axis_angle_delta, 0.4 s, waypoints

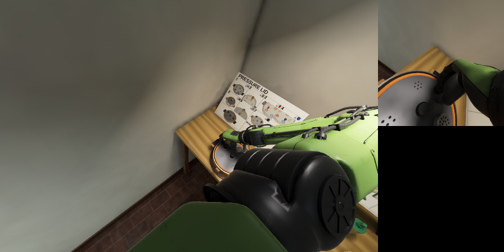R 284 -430 84, 0 0 -100, 99 11 0, 32, tips 15 23 124, 24 71 125, 6 70 125, -10 40 66. Base. Head -37 54. Camera 108 -45 785, 46 -35 -81, -61 -80 0

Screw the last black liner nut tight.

position: 0.0 0.0 0.0; rotation: 0.41 -0.25 -0.88 0.3; gripper: 2.4; thumb: 0.0 0.4 0.0; index: 0.0 -0.4 0.0; middle: 0.0 -0.5 0.0; ring: 0.0 0.0 0.0
base: 0.0 0.0 0.0
